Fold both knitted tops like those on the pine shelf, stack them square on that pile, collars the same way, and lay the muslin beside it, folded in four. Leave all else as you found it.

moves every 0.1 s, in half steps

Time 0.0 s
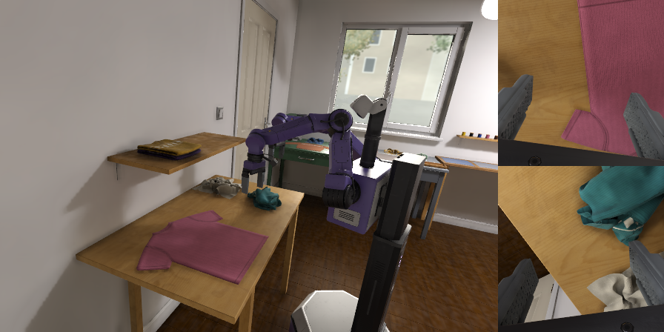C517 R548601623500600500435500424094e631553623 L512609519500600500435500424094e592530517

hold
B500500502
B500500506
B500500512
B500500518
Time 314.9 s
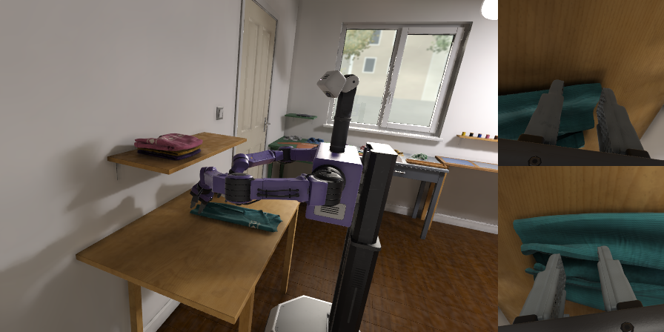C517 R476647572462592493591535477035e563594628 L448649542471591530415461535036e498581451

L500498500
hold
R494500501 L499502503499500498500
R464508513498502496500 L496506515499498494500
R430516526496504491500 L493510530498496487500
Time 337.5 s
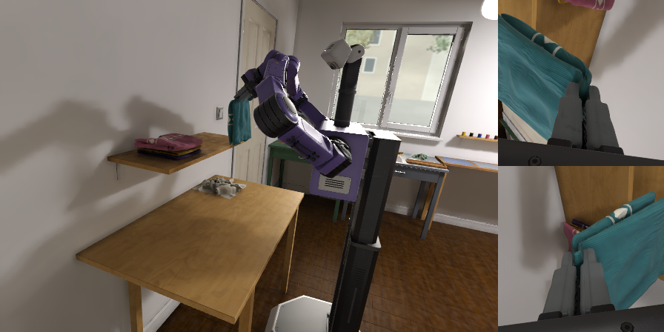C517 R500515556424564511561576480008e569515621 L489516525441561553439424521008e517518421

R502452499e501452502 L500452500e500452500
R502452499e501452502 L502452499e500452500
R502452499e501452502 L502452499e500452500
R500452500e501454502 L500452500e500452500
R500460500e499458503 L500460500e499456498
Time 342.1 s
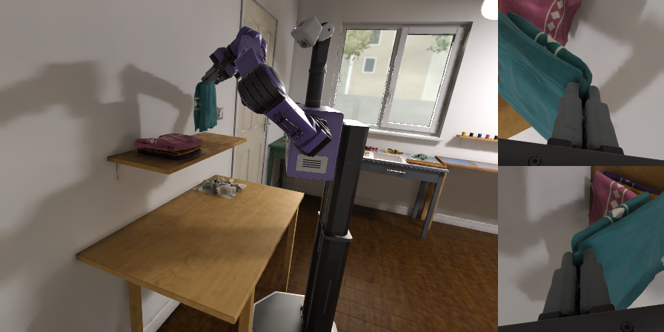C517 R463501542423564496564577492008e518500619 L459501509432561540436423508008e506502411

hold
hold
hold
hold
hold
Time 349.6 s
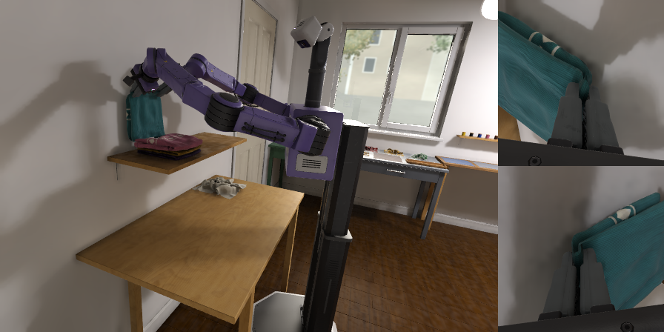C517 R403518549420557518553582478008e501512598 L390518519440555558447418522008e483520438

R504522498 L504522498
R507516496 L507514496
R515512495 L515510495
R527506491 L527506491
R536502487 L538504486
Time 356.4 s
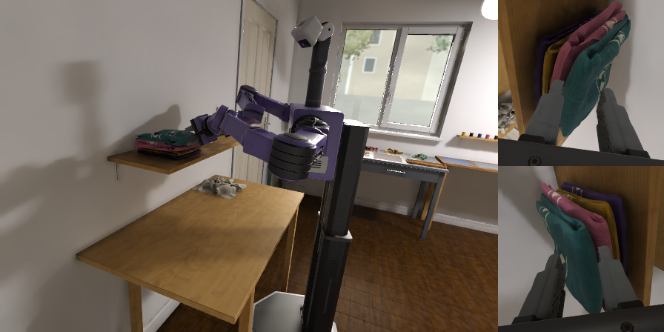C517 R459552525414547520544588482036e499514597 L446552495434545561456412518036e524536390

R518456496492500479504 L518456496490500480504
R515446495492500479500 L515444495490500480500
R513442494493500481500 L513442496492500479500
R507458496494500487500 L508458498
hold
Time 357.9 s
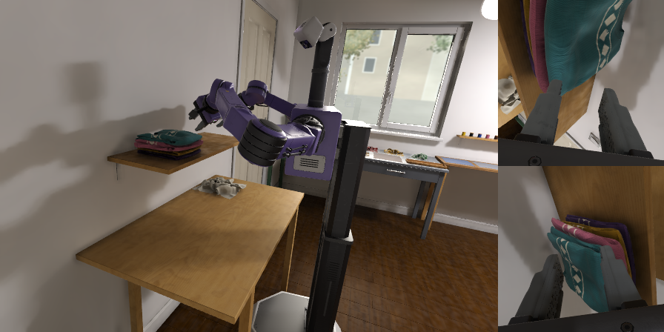C517 R468541540426561528553579468040e517512608 L451541512451558565447421531040e506531400

R502500504 B487501429
B487501427
B488501428
B488501431
B489501437
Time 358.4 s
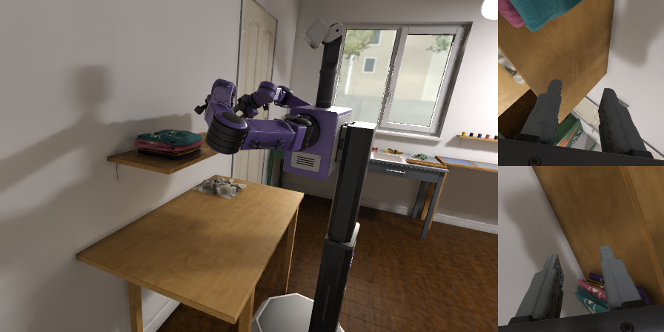C517 R485541566436561546543579456040e550512619 L461540543470558575458421544040e485531421

R499500498 B491501447
L499500498 B494501459
B496500472
R496500497 L496502497 B499500486
R496500497 L496500496
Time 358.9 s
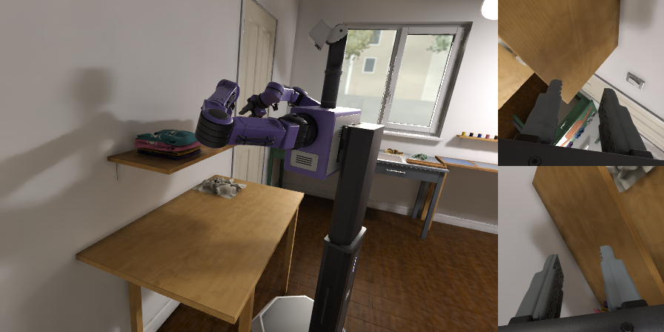C517 R496541576442561554537579450040e566512621 L469540557480558579464421550040e477531433

hold
R499500498
hold
L503500501
hold
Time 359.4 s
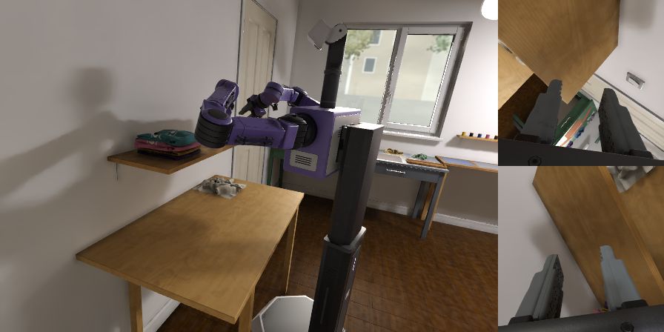C517 R495541577442561554537579450040e566512621 L469540557480558579464421550040e477531433

hold
hold
R518506513500492491500 L520506495489494501500
R537514529500482482497 L538514490479490502497
R548520543501476475500 L553520489470486504500
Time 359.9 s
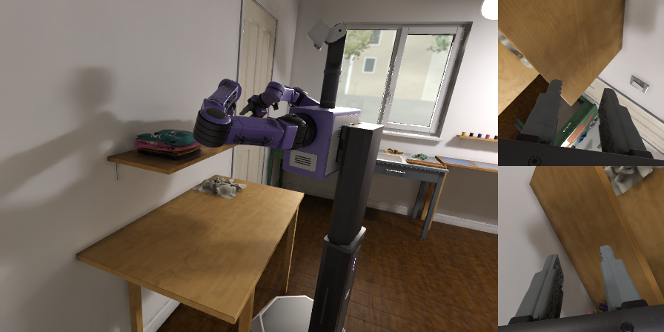C517 R498542578443564552543577453038e569513624 L471542556478562575463424553039e476530435

R551524548500474473496 L555524493469484504496
R547528550500476473500 L552528496469484504500
R544532547500476473500 L548532498470484504500
R539534547502476472500 L545536500470484504500
R538536550502474472497 L544536503470484504497
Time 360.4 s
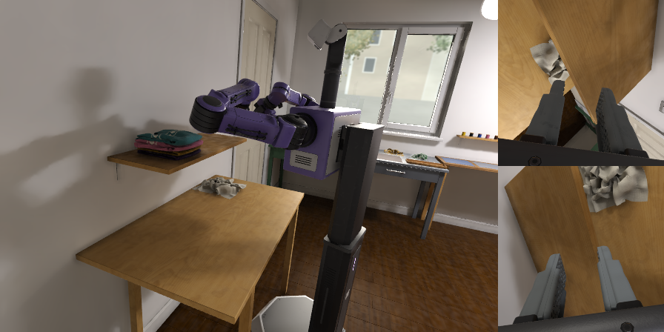C517 R508548589448575541567565464034e584521635 L483548555468577555458436564035e470522448

R538540555502474472500 L542538508469484504500e483456591
R536542558500476473500 L539540512469484504500e488458597
R532542560500476473500 L537544515470484504500
R529544562500476473500 L530546516472486503500
R527546563502472477500 L527548518478496500500
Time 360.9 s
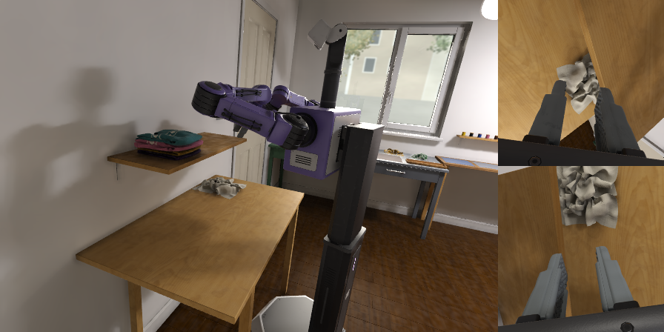C517 R516558602458585531585549480031e599528641 L492558557460586531451451572032e469513469

R527550563503468479500 L527548522482508496500
R526554565504466480500 L527554527486516494500
R522558567504466480500 L529558530487518491500e494532550
R520564571504464480500 L530564537488518490500e494540555
R519566573504464480500 L530568543488516490500e496544558
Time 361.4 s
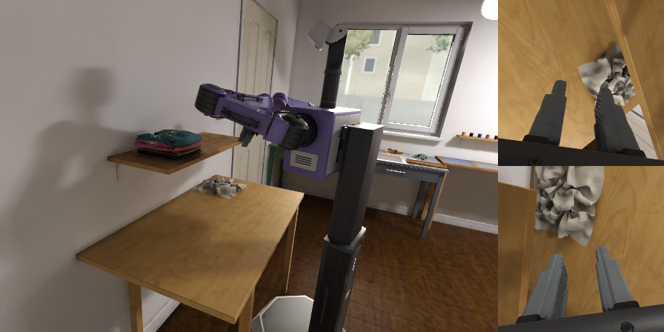C517 R522570617466591523594534505031e614534643 L498570564466591523456463582032e468516483

R518572576504464480500 L529572548488516490500e500544563
R517576579504466480500 L530576550488518490500e505546564
R515578580504466480500 L531578554489518492500e508552565
R513582580504466480500 L530582556489518492500e514556569
R511584584504464480500 L530584561488518490500e519560569
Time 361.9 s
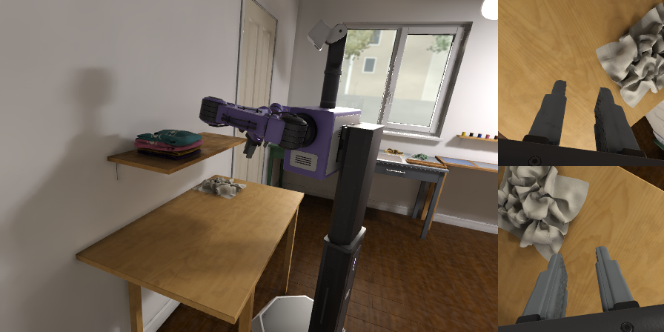C517 R526588636475595517593519532031e622538643 L505588575475595518466474590032e470527498

R509582580503466483500 L528582560490516489500e520562562
R505556555503478487500e496512500 L519556542495512494500
R502526526502490495500 L509526518
L501506502
hold
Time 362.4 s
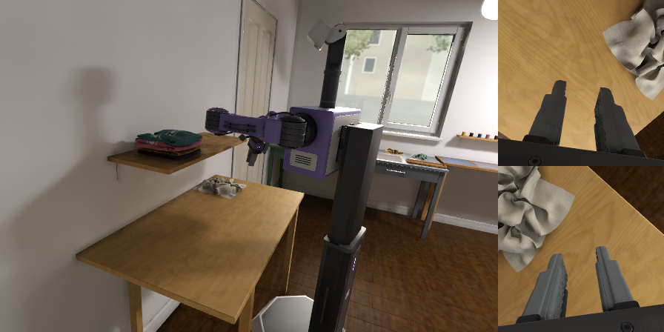C517 R527600647481597514588510547031e621541643 L509599584481597514472480594032e473536507

hold
R500500500
L501500502
L501500502
R500500500
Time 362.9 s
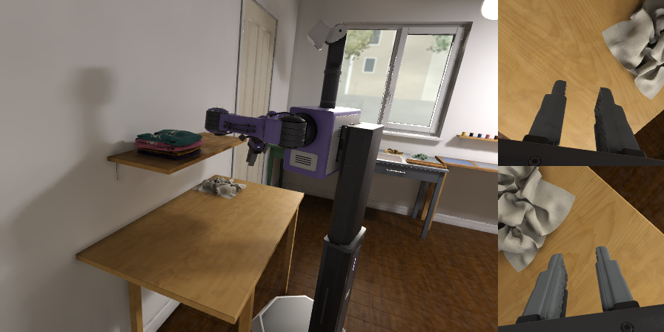C517 R527599647481597515588510547031e621541643 L509599584481597515472480594032e473536506

L500500500
hold
hold
R500502500 L501502502
R499510498e500510500 L500510500e501504502
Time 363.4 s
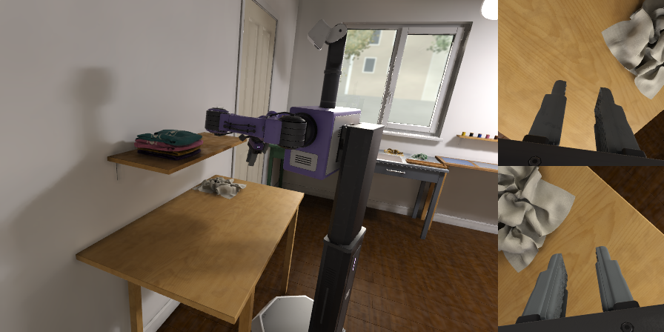C517 R527599647481597515588510547031e621541643 L509599584481597515472480594032e473536507

R499522498e498522501 L500522500e501518502
R500536500e500536500 L499536498e500534500
R500548500e500544500 L500548500e500546500
R500558500e500550500 L500558500e501552502
R500560500e500554500 L500560500e501554502
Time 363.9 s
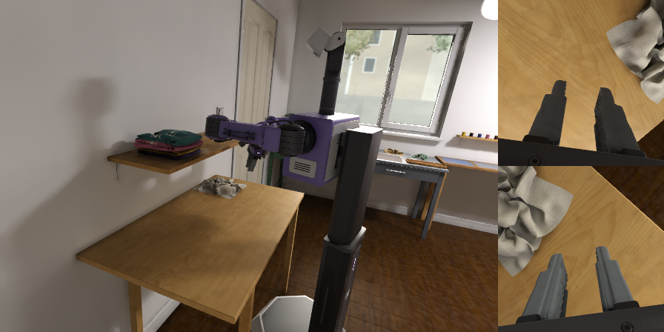C517 R527608647481597515588510547031e621549643 L509608584481597515472480594032e473543507

R500556500e500554500 L500556500e500554500
R500552500e500552500 L500550500e500552500
R500550500e500550500 L500550500e500550500
R500550500e500550500 L500550500e500550500
R500550500e500550500 L500550500e500550500
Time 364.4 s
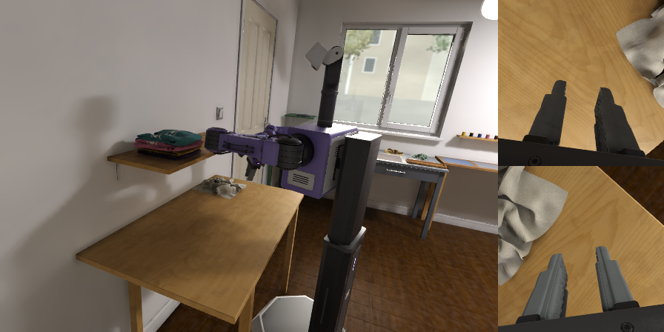C517 R527621647481597515588510547031e621561643 L509621584481597515472480594032e473555507

R500550500e500550500 L500550500e500550500
R500546500e500550500 L500546500e500548500
R500548500e500550500 L500550500e500550500
R500548500e500550500 L502548499e500550500
R500552500e500550500 L502550499e500552500
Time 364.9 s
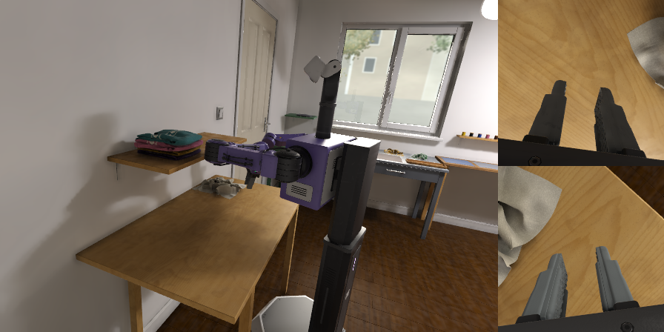C517 R527632647481597515588510547031e621572643 L509632584481597515472480594032e473567507

R500550500e500550500 L500548500e500550500
R500550500e500550500 L499550498e500550500
R500548500e500550500 L499548498e500548500
R500544500e500548500 L500546500e500548500
R499536498e500546500 L500538500e500544500
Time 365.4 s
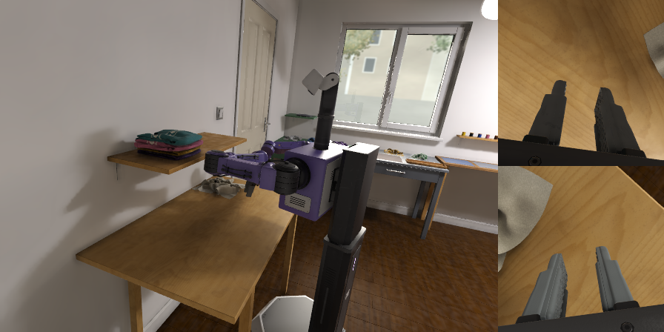C517 R527643647481597515588510547031e621584643 L509642584481597515472480594032e473578507

R500524500e500534500 L500526500e500532500
R502514499 Le499518498
hold
hold
hold
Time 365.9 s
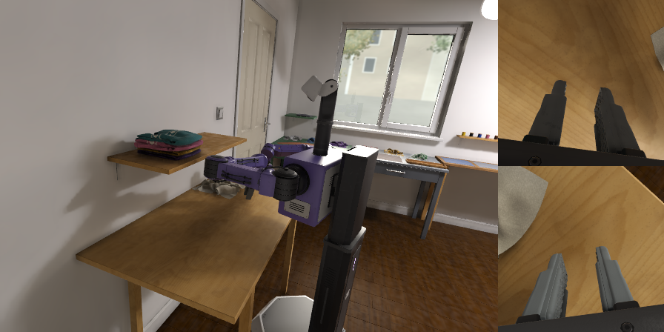C517 R527647647481597515588510547031e621588643 L509646584481597515472480594032e473583507

hold
R488502513504498498500 L483504511495500503500
R479504524506496499500 L468506521487500506500
R470506535511496499500 L454506530484500508500
R470508535511496499500 L453506532484502508500e518502531
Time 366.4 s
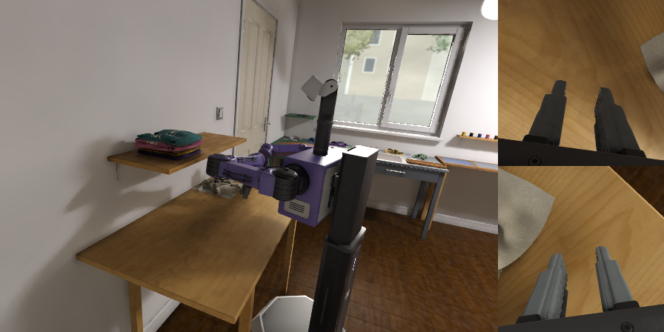C517 R523648651481596518587508549031e618588643 L503647588477597508473486595032e475582510

R470506535510496497500 L453506530485502510500e521504532
R471504532510496497500 L456506529485502510500e521506534
R470504533511496499500 L454506530485500510500
R470504535511496499503 L454504530485500510503
R471506537511494499500 L454506530485500510500
